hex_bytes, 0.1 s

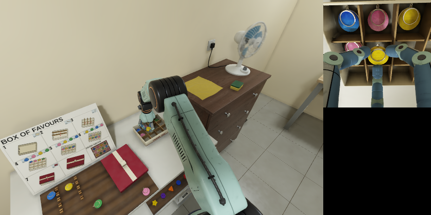R -86 729 644, 0 100 0, 99 0 11, 29, tips 0 -21 147, 21 12 146, -20 12 147. Base. Camera 779, 0 65 76, 100 0 0

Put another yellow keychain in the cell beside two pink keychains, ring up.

800800800800800800CC58007E680782080D8077E0813807800800800
